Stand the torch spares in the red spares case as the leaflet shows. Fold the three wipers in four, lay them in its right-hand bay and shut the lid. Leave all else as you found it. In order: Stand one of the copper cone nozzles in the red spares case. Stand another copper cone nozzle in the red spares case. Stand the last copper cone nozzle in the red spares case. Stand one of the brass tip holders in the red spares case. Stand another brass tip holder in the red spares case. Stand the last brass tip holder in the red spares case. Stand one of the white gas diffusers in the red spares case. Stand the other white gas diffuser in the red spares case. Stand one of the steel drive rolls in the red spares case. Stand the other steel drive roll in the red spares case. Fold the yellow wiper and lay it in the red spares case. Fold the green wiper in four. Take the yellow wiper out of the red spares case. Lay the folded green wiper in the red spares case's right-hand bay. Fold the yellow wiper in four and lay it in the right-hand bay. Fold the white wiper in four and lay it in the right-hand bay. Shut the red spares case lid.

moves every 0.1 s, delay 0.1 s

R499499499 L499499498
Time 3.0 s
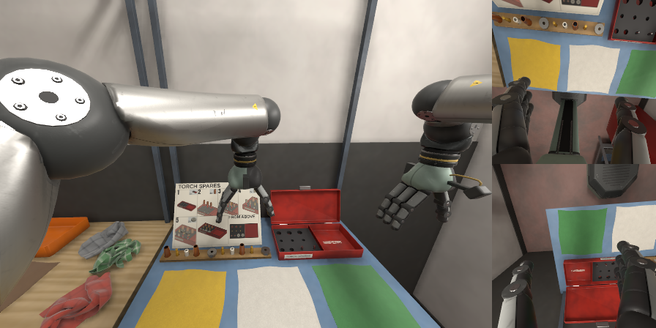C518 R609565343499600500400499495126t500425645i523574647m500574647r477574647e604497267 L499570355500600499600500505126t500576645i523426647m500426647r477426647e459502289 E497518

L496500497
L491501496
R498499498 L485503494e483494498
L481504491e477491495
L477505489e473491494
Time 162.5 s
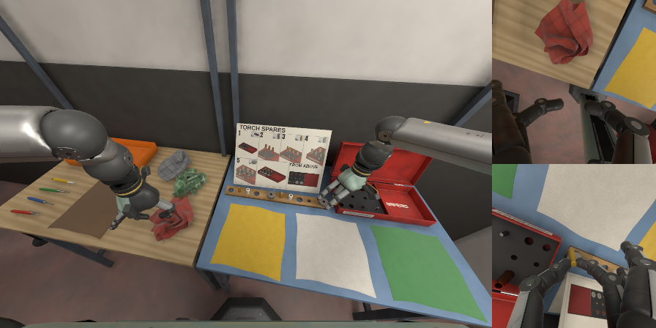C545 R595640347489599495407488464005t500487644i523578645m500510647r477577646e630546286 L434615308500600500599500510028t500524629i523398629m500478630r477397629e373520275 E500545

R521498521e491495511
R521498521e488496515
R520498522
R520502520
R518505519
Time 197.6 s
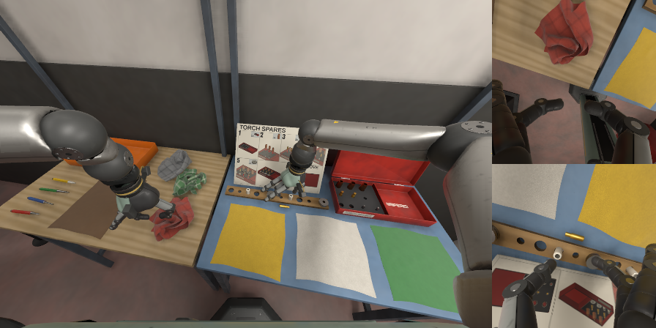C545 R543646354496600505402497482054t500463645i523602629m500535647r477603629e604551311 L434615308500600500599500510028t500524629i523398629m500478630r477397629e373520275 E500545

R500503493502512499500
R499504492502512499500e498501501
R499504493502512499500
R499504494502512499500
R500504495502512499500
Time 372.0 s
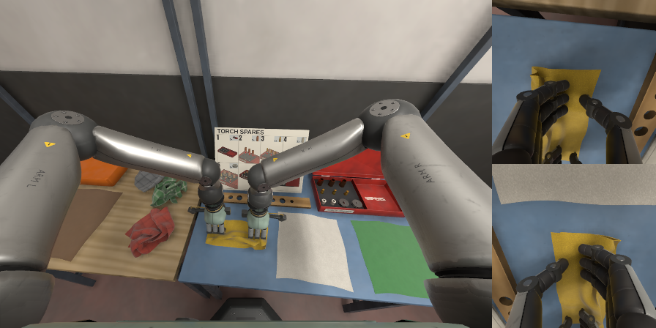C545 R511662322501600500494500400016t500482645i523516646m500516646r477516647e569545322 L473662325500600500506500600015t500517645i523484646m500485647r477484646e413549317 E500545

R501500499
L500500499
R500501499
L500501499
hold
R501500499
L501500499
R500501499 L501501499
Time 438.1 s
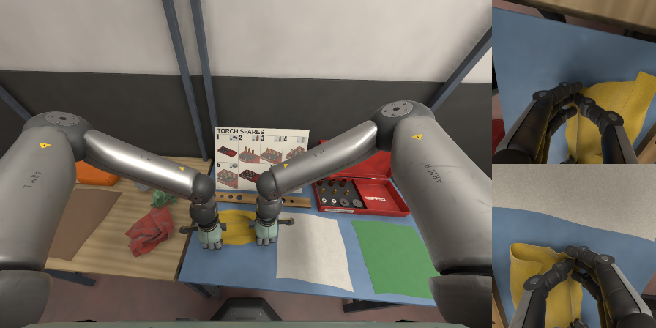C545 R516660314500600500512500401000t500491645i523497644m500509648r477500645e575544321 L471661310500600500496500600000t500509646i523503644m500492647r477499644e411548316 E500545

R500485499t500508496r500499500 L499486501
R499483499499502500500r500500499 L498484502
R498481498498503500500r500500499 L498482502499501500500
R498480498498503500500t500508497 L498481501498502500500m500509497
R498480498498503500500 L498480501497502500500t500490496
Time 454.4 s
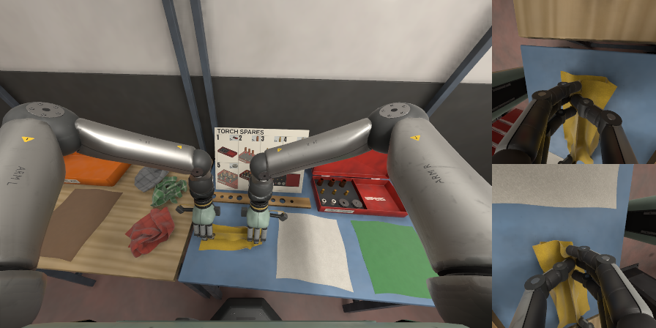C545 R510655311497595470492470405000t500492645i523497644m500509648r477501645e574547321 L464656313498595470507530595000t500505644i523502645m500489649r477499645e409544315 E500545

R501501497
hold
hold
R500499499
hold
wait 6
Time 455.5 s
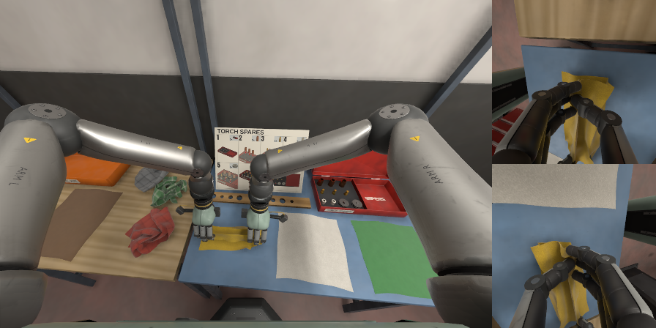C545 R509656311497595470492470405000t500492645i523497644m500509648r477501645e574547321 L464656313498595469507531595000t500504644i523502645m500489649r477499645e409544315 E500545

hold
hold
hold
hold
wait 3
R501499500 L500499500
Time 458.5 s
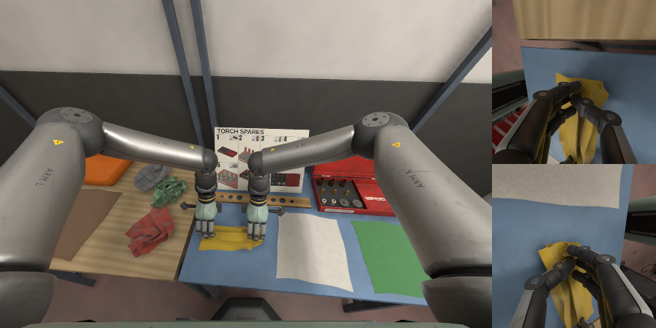C545 R509659315497590456493456410000t500492645i523499645m500509648r477502646e569552322 L464660316497590457508543590000t500505645i523502645m500489650r477498646e416548318 E500545

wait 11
R500499498 L500499498
R500499496 L500499496
R500499494 L499499494501500501500
R500498493501500501500 L499499492
R500498492 L500498492501500500500
R500498493501500500500 L500498492
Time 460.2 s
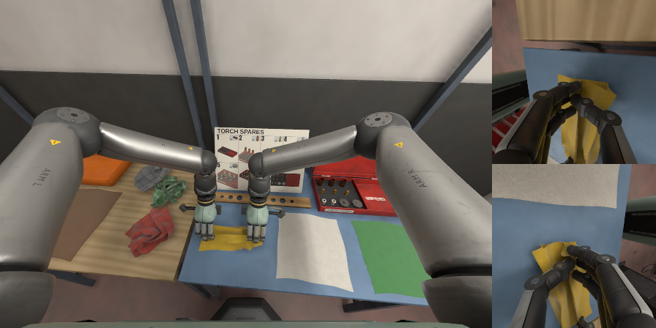C545 R509659312497590457493457410000t500492645i523499645m500509648r477502646e571552322 L463660313496591458508542590000t500505645i523502645m500489650r477498646e415547317 E500545

R500499493502500500500 L499499492501499500500
R499499493504500500500 L499500492502499500500
R500501495507500500500 L499501495507500500500
R500503498510500500500 L500503497510500499500
R500503500509500500500 L501503499509500499500
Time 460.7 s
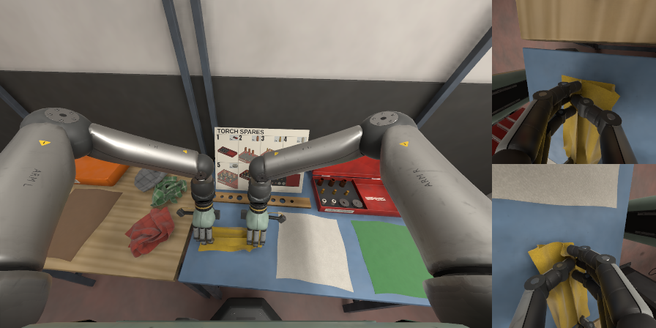C545 R509660310497594467493467406000t500492645i523499645m500509648r477502646e573551322 L463661311497594467507534594000t500505645i523502645m500489650r477498646e410547316 E500545

R500502500506500499500 L500502500507500499500
hold
hold
hold
R501499499
hold
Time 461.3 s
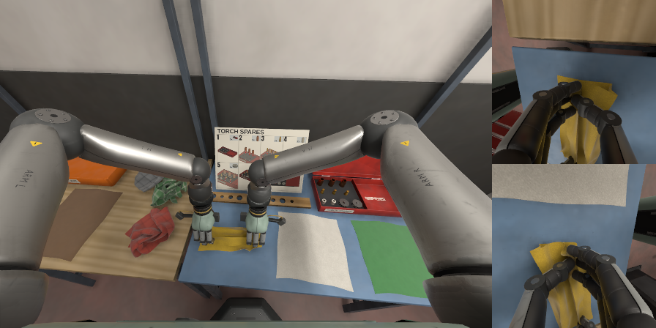C545 R509660311498596472493472404000t500492645i523499645m500509648r477502646e572550322 L463661312498596472507528596000t500505645i523502645m500489650r477498646e409547315 E500545

Rt500504498i500501500m500493498r500501500 Lt500496498i500499500
Rt500498499i500508501m500499498r500507501 Lt500503500i500492501m500504497r500494501
Rt500488500i500519502m500509499r500517501 Lt500514500i500480501m500493497r500483501
Rt500481500i500523501m500515499r500520501 Lt500521500i500477501m500487497r500478500
Ri500517500m500516499r500518500 Lt500520500i500483500m500485498r500481500
Ri500513500m500511500 Li500487500m500489500
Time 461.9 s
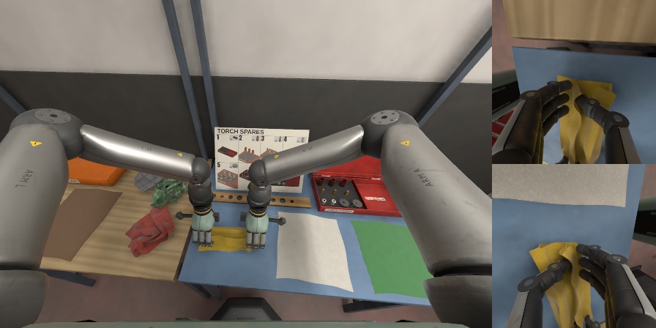C545 R509660311498596472493472404024t500479645i523518647m500520647r477520647e572550322 L463661311498596472507528596023t500520645i523482646m500480646r477480646e409547315 E500545

Rm500505500r500506500 Lt500507500m500495500
hold
hold
hold
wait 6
R501498500502501500500 L501498499501500500500
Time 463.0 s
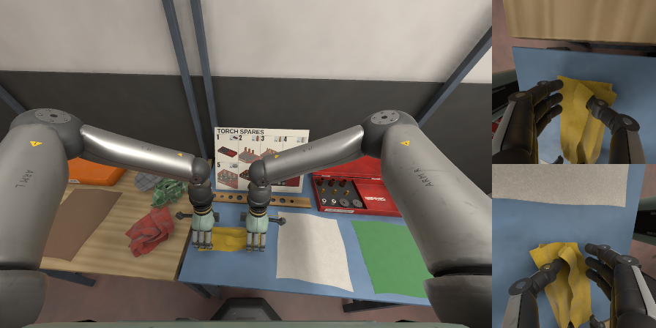C545 R509660311498596472493472404034t500473645i523525647m500525647r477525646e572550322 L463661311498596472507528596035t500527645i523475646m500475646r477475646e409547315 E500545

R501497500503501500500 L501496500503501500500
R501494500503500500500 L501494500503501500500
R501492500503500500500 L500492500503500500500
R500491501503500500500e497490499 L500491501503500500500
R500491502503500499500e497490500 L501490502503500500500
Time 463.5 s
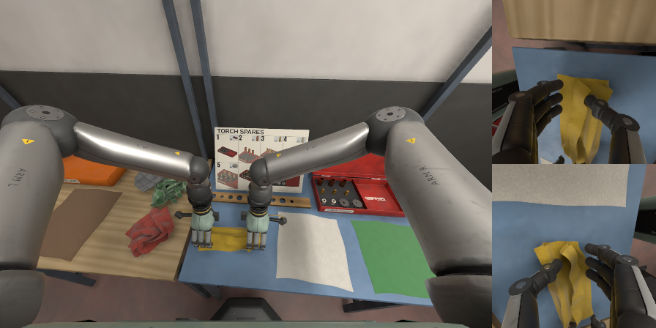C545 R509657311498597477492477403034t500473645i523525647m500525647r477525646e573547321 L463658312498597477508523597035t500527645i523475646m500475646r477475646e407544314 E500545

R500491503504500499500e500492500 L501490503504500500500
R501491504504500500500 L501491504504500499500
R501491505504500500500 L501492504504500499500
R501492505504500500500 L501492505504500500500
R501493505504500499500 L501492506504500500500
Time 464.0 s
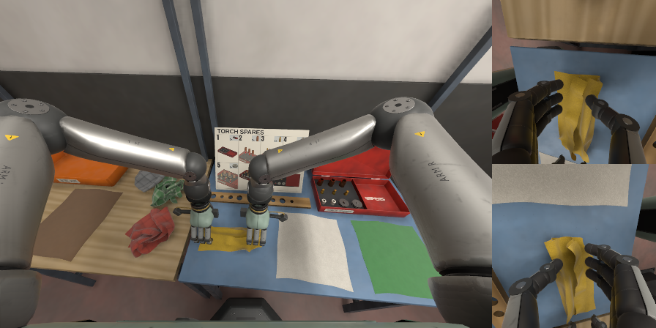C545 R509653314498599485492484402034t500473645i523525647m500525647r477525646e573543321 L463654315499599485508516598035t500527645i523475646m500475646r477475646e406541313 E500545

R501493506504500499500 L501492506504500500500
R501493505504500500500 L500493505504500500500
R501494504503500500500 L500494504503500500500
R501495503502500500500 L501495503502500500500
R500496502502500500500 L501496501502500500500
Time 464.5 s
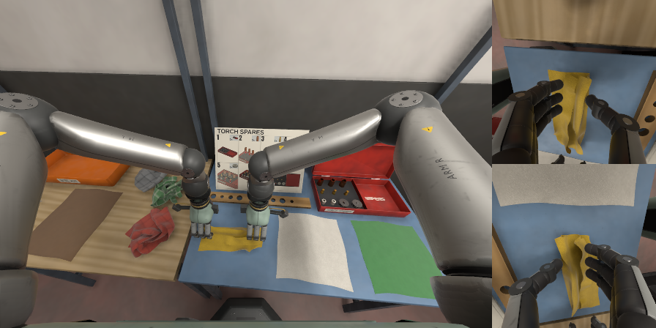C545 R510650318499600490492490401034t500473645i523525647m500525647r477525646e574540321 L464651319499600490508510599035t500527645i523475646m500475646r477475646e405538312 E500545

L501498500
hold
hold
hold
R501500500499500500500t500503500i500496500m500496500r500497500 L500500500499500500500t500497500i500503500m500503500r500503500
R501501502497499500500t500505500i500495500m500495500r500495500 L500500502497500500500t500493500i500504500m500505500r500505500
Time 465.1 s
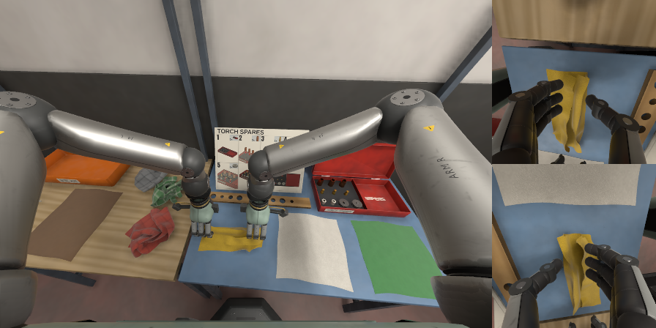C545 R509650318499600491492491401034t500473645i523525647m500525647r477525646e573540321 L464651319499600491508509599034t500527645i523475646m500475646r477475646e405538312 E500545

R502502505495499500500i500495500m500495500 L501501504495500500500t500495500i500504500
R502502506493499500500t500505500i500495500m500495500r500495500 L501502506494500501500t500495500i500504500m500505500r500505500
R503502507491499501500t500504500i500496500m500496500r500495500 L501502507492500501500t500495500i500504500m500505500r500505500
R503503508489498501500t500501500i500499500m500499500r500499500 L502502508491500500500i500504500m500505500r500505500
R503504509489498501500t500505499i500497499m500497499r500498499 L502503509491500500500t500499500i500499500m500500501r500500501
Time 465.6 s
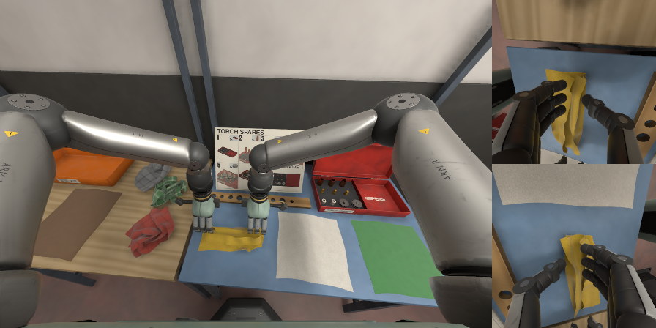C545 R510651322499597476494476403021t500479645i523518647m500518647r477518646e573543321 L464652322498597478508522597020t500520645i523481646m500482646r477482646e409540314 E500545

R502504509489498501500t500502500i500499500m500499500r500499500 L501504509490500501500t500497499i500502500m500502500r500502500
R502506507489498500500i500498500m500498500 L501505507490500501500t500499500i500501500m500501500r500501500
R502508504490498500500i500499500m500500501r500500501 L501506505491500501500i500500501
R502508501493498500500t500501500m500499500 L500508501494500501500t500497499i500501500m500503499r500503499
R501508498496498500500t500500501i500501500m500501500r500499500 L501508499497500500500t500500501m500501500r500501500
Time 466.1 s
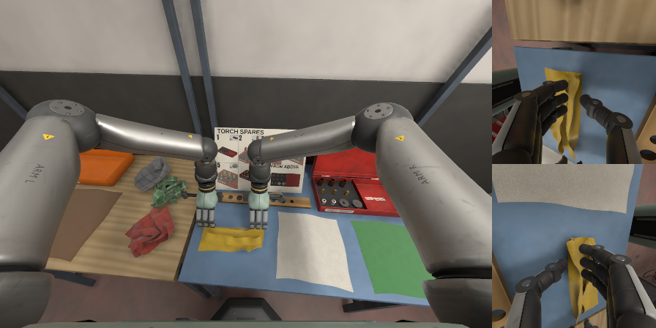C545 R511655325499591458498458409018t500481645i523517647m500517647r477518647e566548322 L464655326497592462508538592016t500518644i523482647m500484647r477484647e417545317 E500545

R501509495497499500500r500499500 L500508497498500500500t500499500m500501500r500501500
R500508495498499500500 L500508495498500500500t500501501i500502500m500499500r500499500e508506502
R500507496498499500500e492504501 L500507496e507504502
R501506496498499500500 L500505497499500501500
R500504497m500499500 L500504498
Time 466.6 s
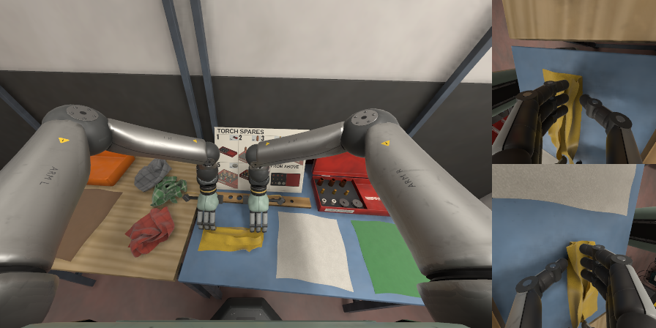C545 R511660323500589454500454411019t500481645i523517647m500518647r477517647e563551322 L464660325497591458508542591016t500518645i523484647m500484646r477484646e420547319 E500545

R500504497i500499500 L500504497
R501501499500500500500
hold
hold
hold
R500499498504500500500 L501499499503500499500
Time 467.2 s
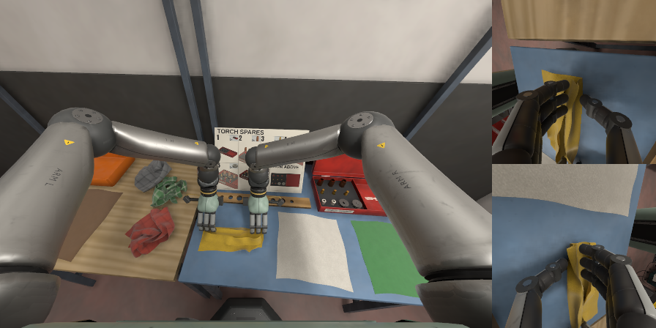C545 R511661323500588453500453412018t500481645i523517647m500517647r477517647e563552323 L464661324496591458507542590017t500518645i523484647m500484646r477484646e420548319 E500545

R500499498507500500500 L501500499506500499500
R500499498510501500500 L500500498509500499500
R500500497513501500500 L500500497512500499500
R500501497514501500500 L501501498512499499500
R500501497513501501500 L501502498510499499500
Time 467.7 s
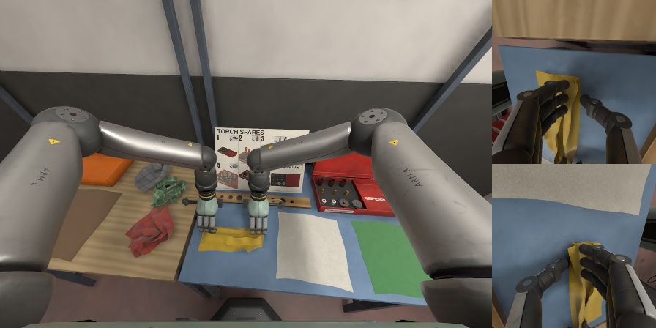C545 R511661323500595469499469405018t500481645i523517647m500517647r477517647e569549322 L464661324498596473508527596017t500518645i523484647m500484646r477484646e413547316 E500545

R500501497510500501500 L500503498507500499500
R500502497507500500500 L500502498505500499500
L500501498503500500500
R500500499501500500500
hold
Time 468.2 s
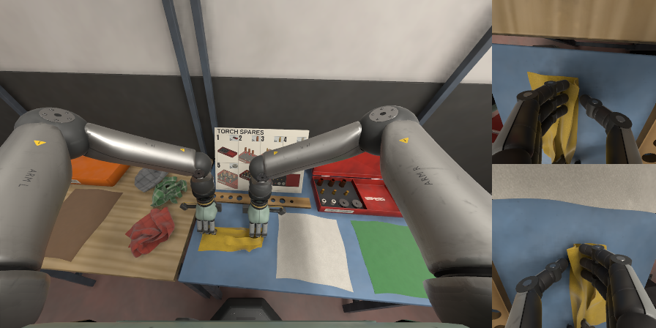C545 R511662322500598483499483402018t500481645i523517647m500517647r477517647e571548322 L464663324499598483508517598017t500518645i523484647m500484646r477484646e411547316 E500545

R501499499
hold
hold
Rt500505500i500497500m500496500r500496500 Lt500496500i500503500m500503500r500503500
Rt500506500i500495500m500495500r500495500 Lt500494500i500505500m500505500r500504500
Rt500506500i500495500m500495500r500495500 Li500505500r500504500
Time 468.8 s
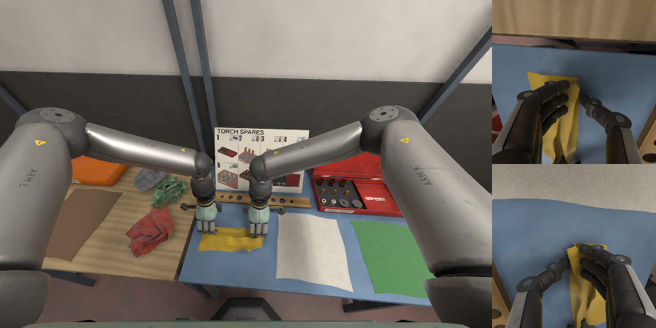C545 R511662322500598483499483402013t500484646i523515647m500514647r477515647e571548322 L464663324499598483508517598012t500516645i523486647m500486646r477486646e411547316 E500545

Rt500506500i500495500m500495500r500494500 Lt500494500i500505500m500505500r500505500
Rt500506500i500495500m500495500r500494500 Lt500494500i500505500m500505500r500505500
Rt500506500i500495500m500495500r500494500 Lt500494500i500505500m500505500r500505500
Rt500506500i500495500m500495500r500494500 Lt500494500i500505500m500505500r500505500
Rt500506500i500495500m500494500r500494500 Lt500494500i500505500m500505500r500505500
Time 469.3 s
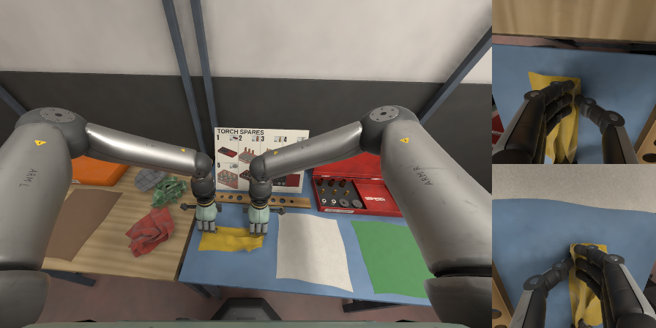C545 R511662322500598483499483402000t500491646i523508647m500509647r477507647e571548322 L464663324499598483508517598000t500509646i523493647m500491647r477492647e411547316 E500545

Rt500507499i500495500m500493499r500494500 Lt500493499i500505500m500506499r500505500
Rt500505499i500494500m500494499r500495500 Lt500495499i500506500m500505499r500505500
Rt500506498i500499500m500495498r500498499 Lt500497499m500503499r500505500
Rt500510496i500498499m500492497r500497498 Lt500492497i500502499m500507498r500501499
Rt500513494i500497498m500490496r500496498 Lt500489495i500503498m500509497r500502498
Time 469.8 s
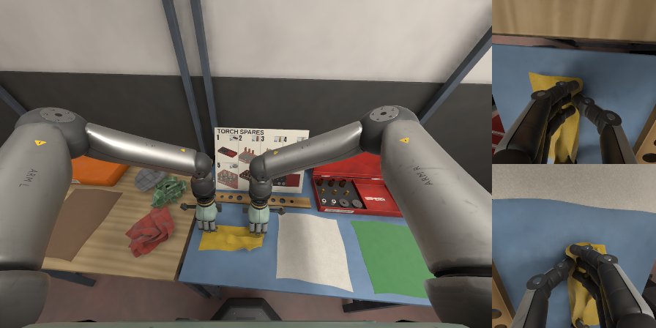C545 R511662322499598483499483402000t500492647i523503647m500509649r477501646e571548322 L464663324499598483508517598000t500508647i523499647m500490648r477498647e411547316 E500545

Rt500514494i500496498m500489496r500496498 Lt500486494i500504498m500510496r500503498
Li500503498
hold
Rt500513494
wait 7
R501500499
hold
hold
R501498499 L500497500
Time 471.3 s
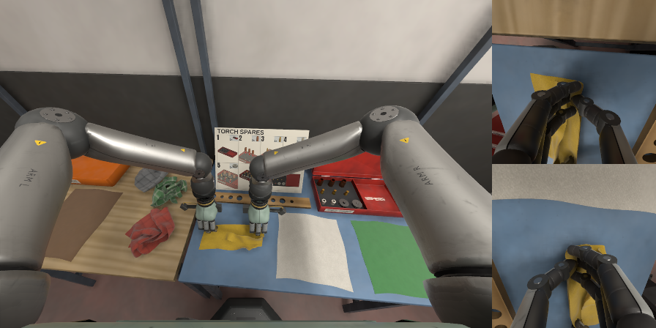C545 R511662322499598483499483402000t500493647i523499645m500510649r477499645e571548322 L464663324499598483508517598000t500506646i523501645m500489649r477499646e411547316 E500545

R501496500 L500495501t500489495r500502499
R500492501500501500500t500512495m500489496 L500492502m500511496
R500489502t500511495 L500490503
R501487503500501500500 L501487504
R501485503500502500500 L501484504
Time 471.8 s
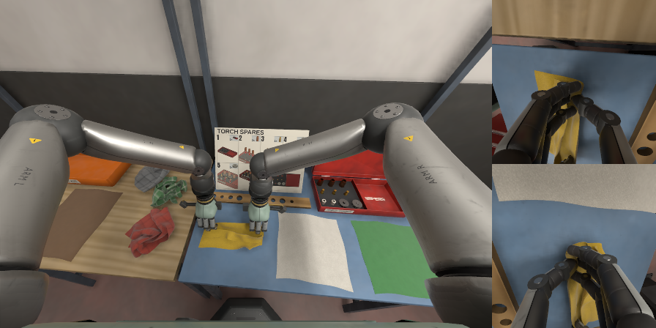C545 R511659323499598482498482402000t500494647i523499645m500510649r477499645e572546321 L464659325499598483508517598000t500506646i523502645m500489649r477499645e410544315 E500545

R501483503r500499500 L501483504t500490495
R501482502501501499500 L501483503i500500501
R501482502501501499500i500501500 L500482503501500500500
R500482502501501500500 L500481502
R500482500501501500500 L500481501501500500500r500501500e501486497
